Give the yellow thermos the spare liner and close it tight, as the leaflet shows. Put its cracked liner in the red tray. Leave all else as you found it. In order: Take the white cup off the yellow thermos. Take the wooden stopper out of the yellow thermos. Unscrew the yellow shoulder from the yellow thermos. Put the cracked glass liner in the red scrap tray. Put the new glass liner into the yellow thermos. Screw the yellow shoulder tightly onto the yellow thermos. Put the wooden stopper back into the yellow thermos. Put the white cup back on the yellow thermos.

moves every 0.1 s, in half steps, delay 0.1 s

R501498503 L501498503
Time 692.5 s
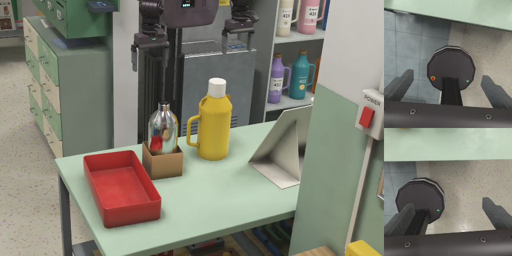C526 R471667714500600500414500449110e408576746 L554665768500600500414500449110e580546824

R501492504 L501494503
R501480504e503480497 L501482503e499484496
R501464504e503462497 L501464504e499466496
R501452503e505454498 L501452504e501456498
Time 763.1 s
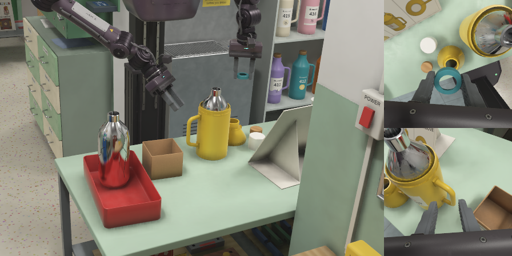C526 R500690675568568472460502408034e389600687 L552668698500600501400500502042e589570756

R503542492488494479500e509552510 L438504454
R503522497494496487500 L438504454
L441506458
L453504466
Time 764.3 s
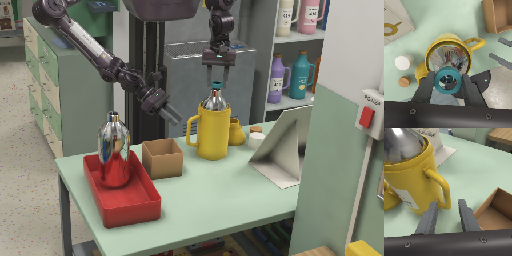C526 R500700672578554470464500407034e389611690 L530670682500600500400500502042e571574738

R503500503
hold
hold
hold
R513506498 L501504503
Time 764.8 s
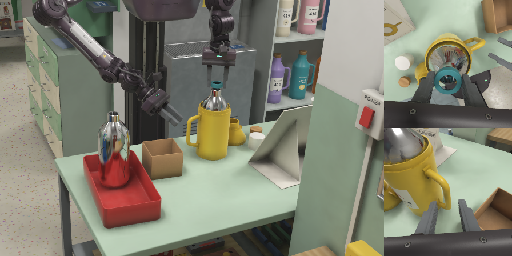C526 R500700672578554470464500407034e390611690 L530670682500600500400500502042e571574738

R527516495 L501512503
R538522490498498499500 L501516503
R541524487 L501516503
R536522489 L501516503
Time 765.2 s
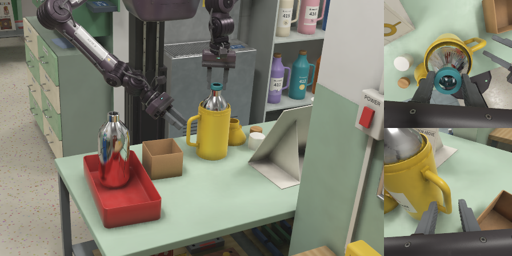C526 R506704670579554470465500406034e397616687 L530672681500600500400500502042e571575737

R528518493 L501512504e495504496
R516508497 L499506504e493500495
hold
hold
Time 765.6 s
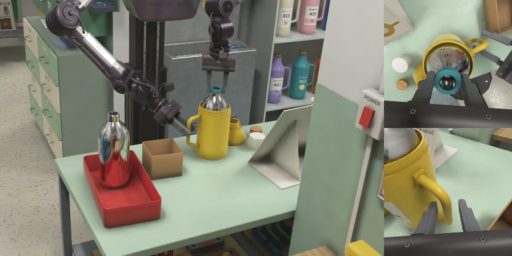C526 R511707668579554470465500406034e401618686 L530675681500600500400500502042e570576736

hold
R501500503
hold
R501498503500500500467 L503500503500500500520
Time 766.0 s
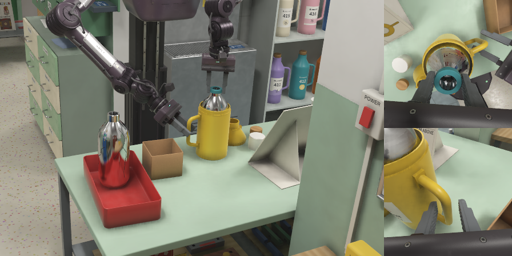C526 R511708668579554470465500406034e401618686 L530675681500600500400500502042e570576736

hold
hold
hold
hold
hold
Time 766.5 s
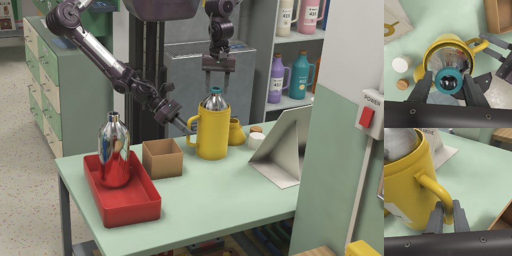C526 R511708668579554470465500406014e401618686 L530675681500600501400500502062e571576736

hold
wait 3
L499478504
L504460508498500499506
L518458532
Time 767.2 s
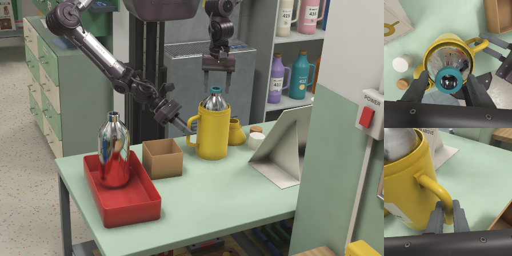C526 R511708668579554470465500406014e401618686 L530672681500600500400500502062e571573738

L536468560
L552482580e565484561
L558498593e568490571
L558518595e563506569
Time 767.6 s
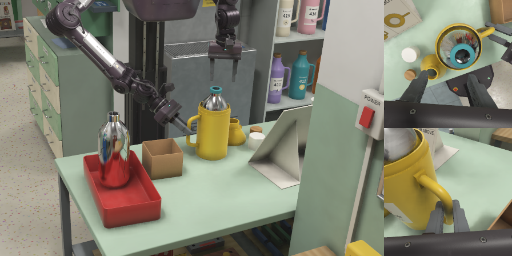C526 R511708668579554470465500406014e401618686 L539666695500600499400500502068e585570751

L552536586e556518564
L540566565e538532541
L525590543e521548514
L512604521e504554489
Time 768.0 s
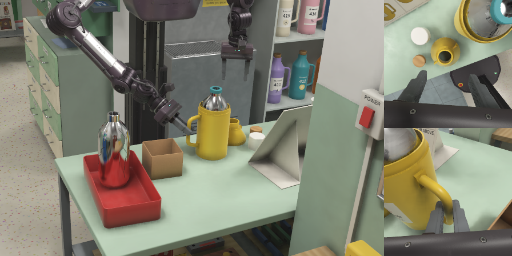C526 R511707668579554470465500406014e401618686 L549678711500600499400500502068e594577760

L504608508e494558476
L501608503500500500500e489562473
L499600502e491576484
L499580502
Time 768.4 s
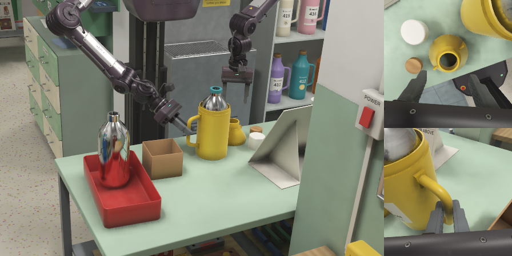C526 R511708668579554470465500406014e401618686 L550701712500600500400500502068e592591756

L499554504
L500524500
hold
hold
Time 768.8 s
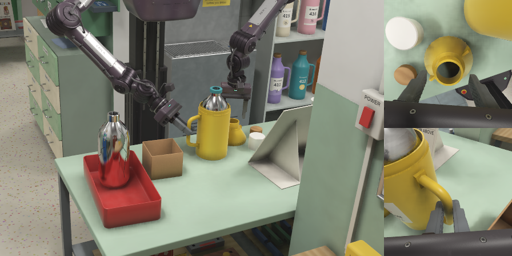C526 R511708668579554470465500406014e401618686 L550712712500600500400500502068e591596755

hold
L499514502
L499532502
L499538502
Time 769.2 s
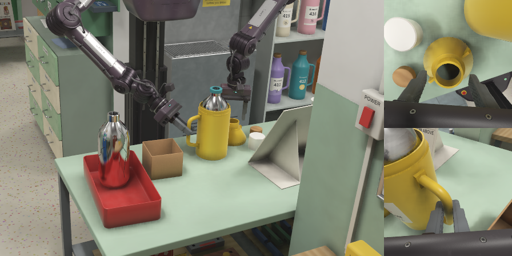C526 R511708668579554470465500406014e401618686 L550715712500600500400500502068e590599754

L499536502
L501522503
hold
hold
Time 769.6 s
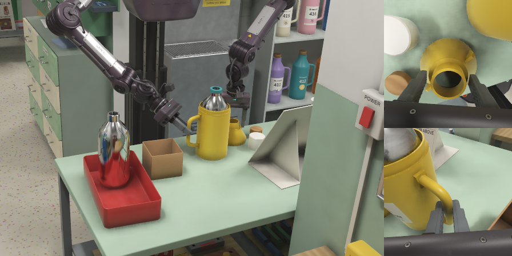C526 R511708668579554470465500406014e401618686 L550720712500600500400500502068e589602753

L499498504500500500468
hold
hold
hold
hold
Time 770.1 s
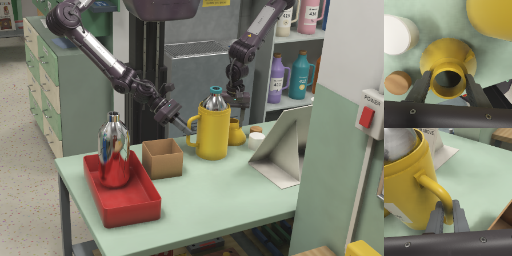C526 R511708668579554470465500406014e401618686 L550720712500600500400500502050e589602753

hold
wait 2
L501478503
L501454503e511468506
L500426500e514454509
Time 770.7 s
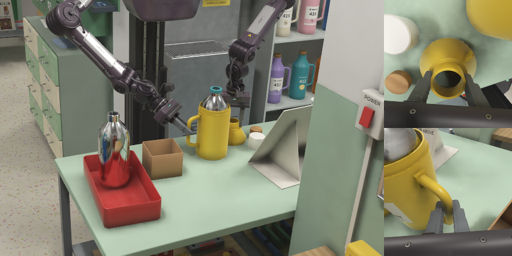C526 R511708668579554470465500406014e401618686 L550719712500600500400500502050e590601754

L499406502500504500500e516444514
L499392502500506500500e517440519
L501390503500506500500e513440522
L501390503502506501500e510442520
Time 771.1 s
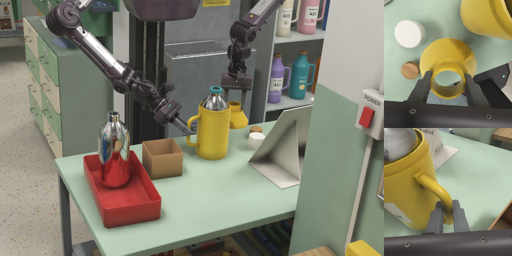C526 R511707668579554470465500406014e401618686 L550696712500600499400500505050e594586759

L499390504502506501500e507446522
L495388496500506500500e499444515
L491392490500508500500e490444505
L480398474502510501500e473432486
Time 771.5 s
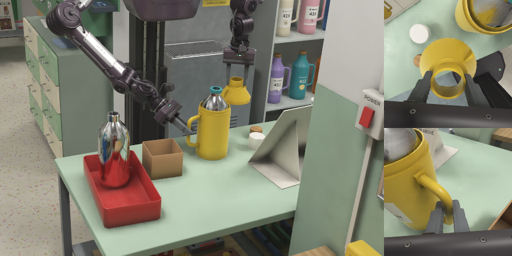C526 R511708668579554470465500406014e401618686 L550672712500600499400500509050e595573763

L468410453502510501500e457432466
L455434431500510500500e437440444
L446458419500512500500e429458432
L444480414498512499500e426482427
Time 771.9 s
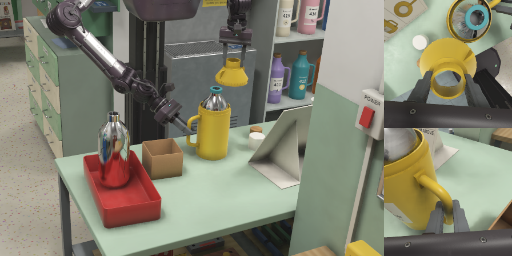C526 R511708668579554470465500407014e401618686 L542655700500600500401500517050e583560753

L445492417498510499500
L457498436498508499500
L470498460
L487498483497502501500
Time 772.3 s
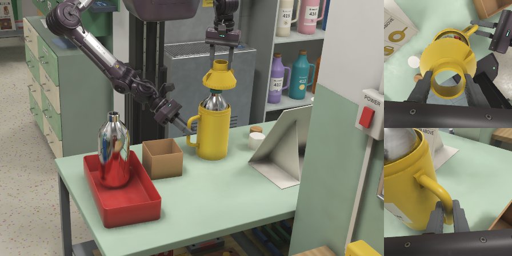C526 R511708668579554470465500406014e401618686 L532654684500600501403500524050e572560743

L499498497
hold
hold
L499518504
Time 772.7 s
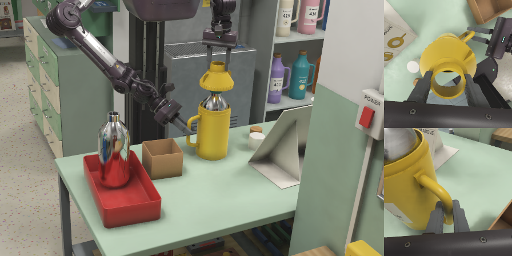C526 R511708668579554470465500406014e401618686 L530654681500600499403500524050e570561741

L499538504
L501556504
L501562504
L501552504500500500500e492524487
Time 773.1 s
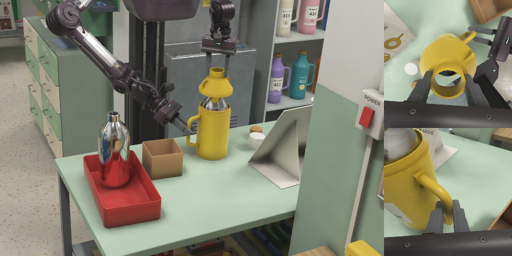C526 R511708668579554470465500406014e401618686 L530663682500600500403500525050e570567738

L501534503
L501524503
L501520504
L501520504
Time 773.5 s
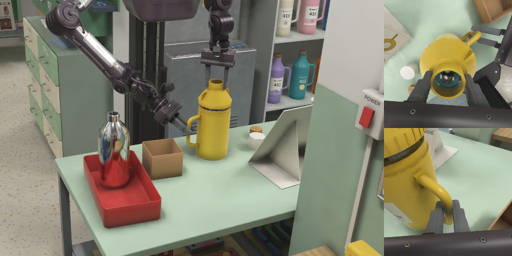C526 R511708668579554470465500406014e401618686 L530671682500600500403500524050e569570737

L501518503
L501510503
hold
hold
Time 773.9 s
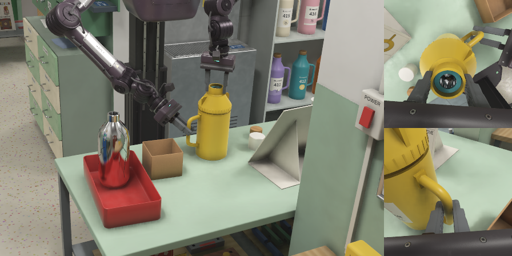C526 R511708668579554470464500407014e401618686 L530674681500600500403500525050e569571736

L501502504499528502500
L501502504500558500500
L499502504500584500500e482480496
L501502504500600500500
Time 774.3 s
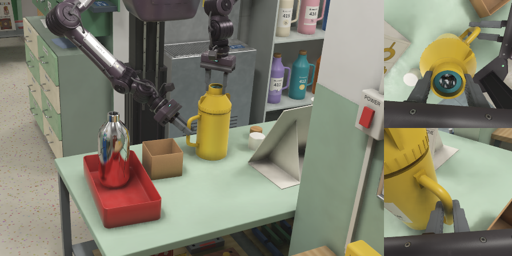C526 R511708668579554470464500407014e401618686 L530674681500600500414500551050e567569736

L499502504500608500500e476472496
L501502504500610500500e482482496
L501502504500610500500e491494497
L501502504500610500500e496500499
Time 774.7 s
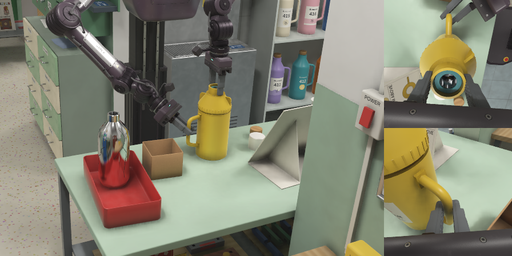C526 R511708668579554470464500407014e401618686 L530674681500600500477500597050e564564736

L501502504500608500500e495504496
L501502504500608500500e495504496
L501502504500608500500e497504497
L501502504500610500500e499510496
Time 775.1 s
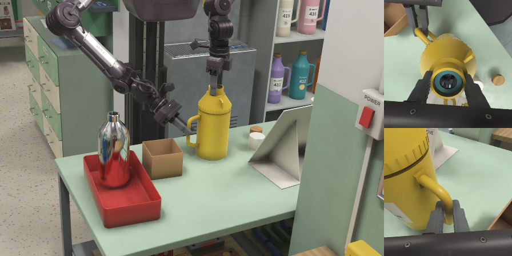C526 R511708668579554470464500407014e401618686 L530674681500600500555500583050e564564736

L501502504500610500500
L501502504500610500500e493502495
L501502504500608500500e499510496
L501502504500608500500e501510496
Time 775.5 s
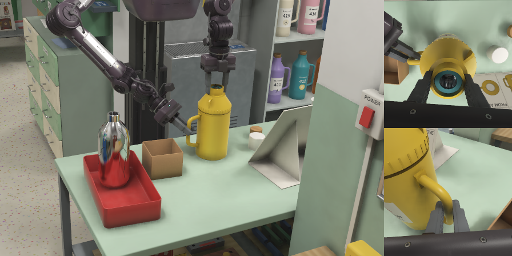C526 R511708668579554470465500407014e401618686 L530674681500600500599500516050e564564736

L501502504500608500500e495502496
L501502504500608500500e495502496
L501502504498610499500e499506497
L501502504500608500500e499506497
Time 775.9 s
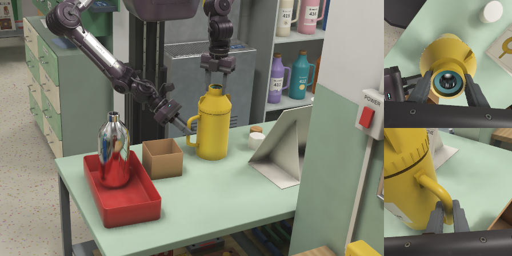C526 R511708668579554470465500406014e401618686 L530675681500600500579500439050e564564736

L501500504500608500500e497504497
L501500504498610499500e497504497
L501500504498608499500e497504497
L501500503500604500500e497504497
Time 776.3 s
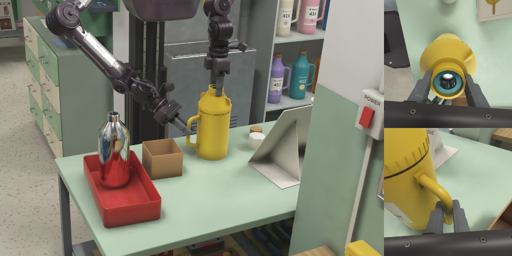C526 R511708668579554470465500406014e401618686 L530675682500600500519500402050e564564736

L501500503500590500500
L501500504500570500515
L501500504500540500500
hold
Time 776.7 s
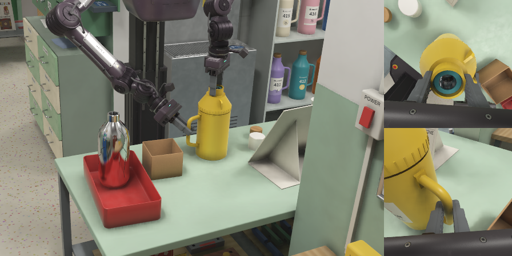C526 R511708668579554470465500406014e401618686 L530675682500600500450500413050e562562736

hold
hold
hold
L501500503498496499500
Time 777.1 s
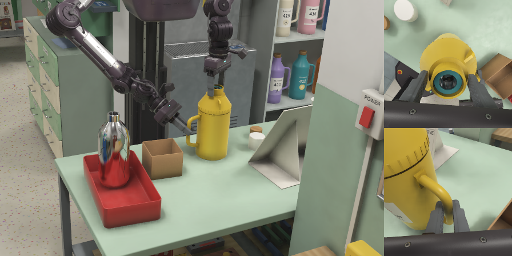C526 R511708668579554470465500406014e401618686 L530675682500600500448500414065e562562736

L501500503498472499500
L501498503499444502500
L501498503499422502500
L501498503500408500500
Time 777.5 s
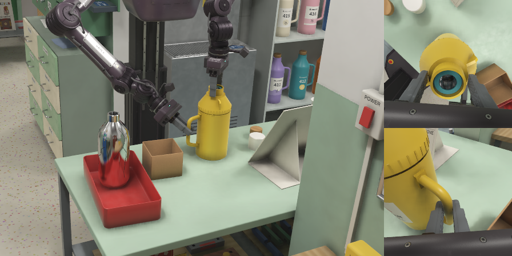C526 R511708668579554470465500406014e401618686 L530675682500600500484500401065e565565736

L501498504500402500500
L501498503500400500500
L501500503500398500500
L501500504500398500500
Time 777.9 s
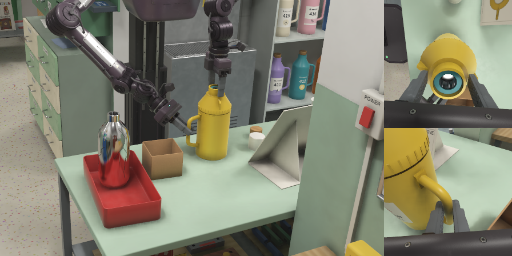C526 R511708668579554470465500406014e401618686 L530675682500600500556500417065e569572736

L501498504500400500500
L501498503500400500500
L501500503500400500500
L501500504500400500500e504518499
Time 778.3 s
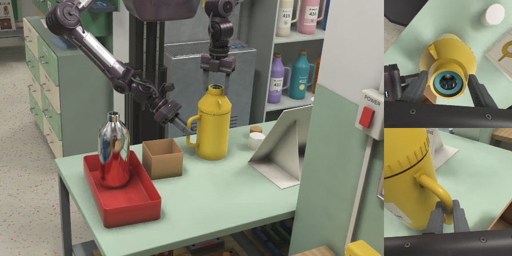C526 R511708668579554470465500406014e401618686 L530675682500600500598500479065e571578737

L501498504500400500500e495504496
L501498503500400500500e495504496
L501498503500400500500e495502496
L501500503500398500500e495504496
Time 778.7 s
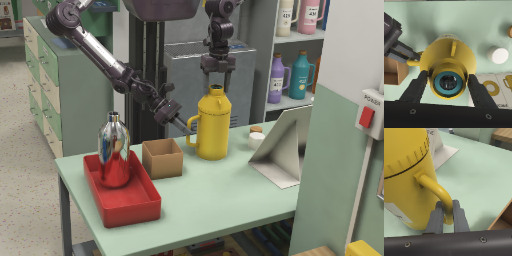C526 R511708668579554470465500406014e401618686 L530675682500600500590500544065e572579737

L501500504500400500500e498498499
L501498504500400500500e500502500
L501496503500398500500e495502496
L501498503500398500500e497504497
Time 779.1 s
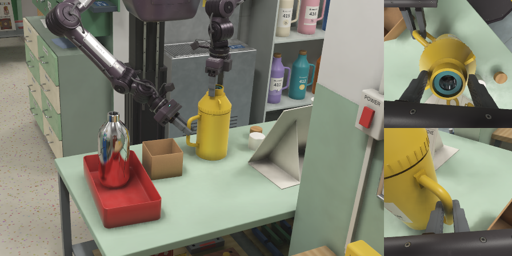C526 R511708668579554470465500406014e401618686 L530675682500600500524500597065e572578737

L501500504500400500500e495504496
L501500504500400500500e495504496
L501498503500400500500e495502496
L501498503500402500500e497506497
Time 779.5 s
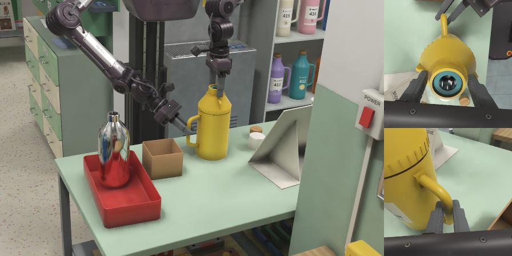C526 R511708668579554470465500406014e401618686 L530675681500600500451500587065e572579737

L501500504500414500500e498498499
L501500504500432500500
L501498503500462500500
L501498503500486500500
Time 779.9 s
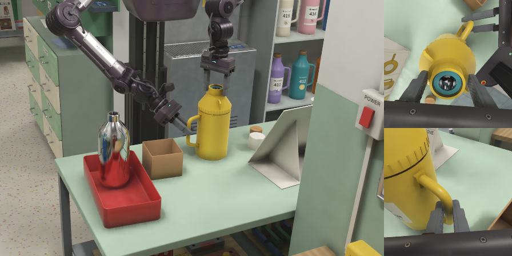C526 R511708668579554470465500406014e401618686 L530675682500600500415500552065e572579737

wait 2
L501498503
L503498503500500500471
hold
L501498503
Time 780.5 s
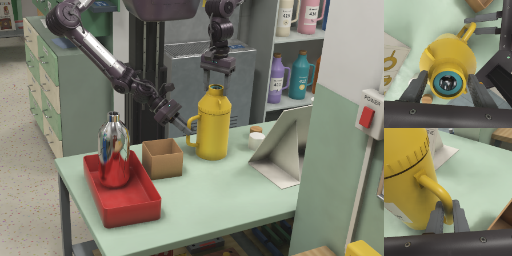C526 R511708668579554470465500406014e401618686 L530675681500600500414500551065e572579737

hold
hold
hold
L501498503499506502500
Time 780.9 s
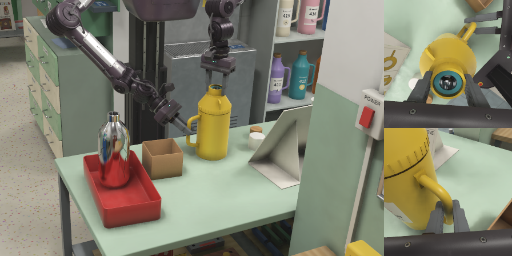C526 R511708668579554470465500406014e401618686 L530675681500600500414500551050e572579737

L501498503497528501500e494488498
L501498503500556500500
L501498503500582500500
L501498503499598502500
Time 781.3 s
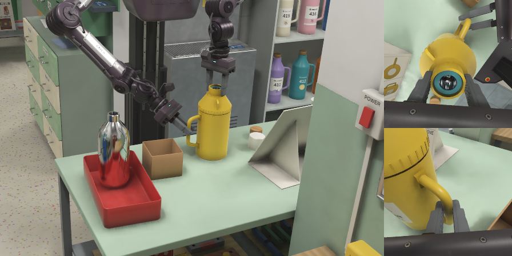C526 R511708668579554470465500407014e401618686 L530675681500600500433500574050e571576736

L501498503499606502500e484474497
L501498503499608502500
L499500502500608500500
L499500502500606500500e478470496
